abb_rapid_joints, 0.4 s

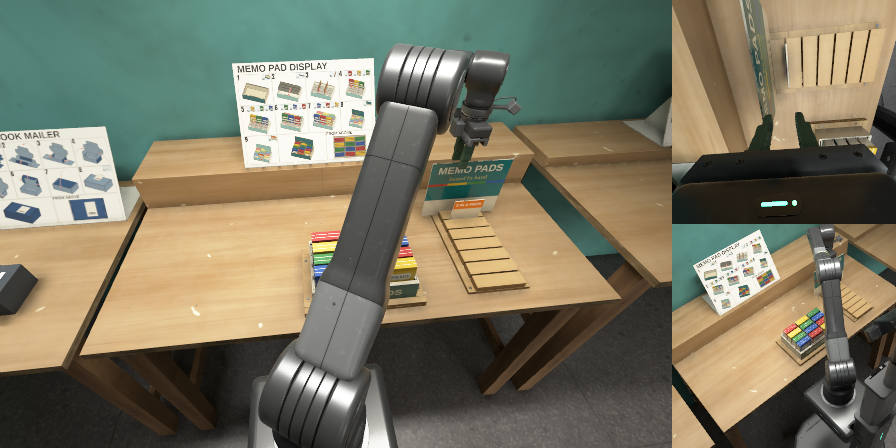R joints 32 53 41 0 86 57, 594 -414 231, 0 1 -100, -100 0 0, 32. Torso joints 473. Base. Head -6 44. Camera -87 -11 698, 71 -8 -70, -11 -99 0
MoveAbsJ [32.4,53.3,40.5,0.3,86.0,57.5], vmax, fine, tool0;
g_MoveTo 31.7;
Set_torso [472.9];
Set_base [0.0,0.0,0.0];
Set_head [-6.3,44.2];

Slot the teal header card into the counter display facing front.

MoveAbsJ [32.6,59.5,28.4,-0.1,91.8,57.2], vmax, fine, tool0;
Set_base [-0.1,-0.1,0.0];
Set_head [-6.2,44.2];
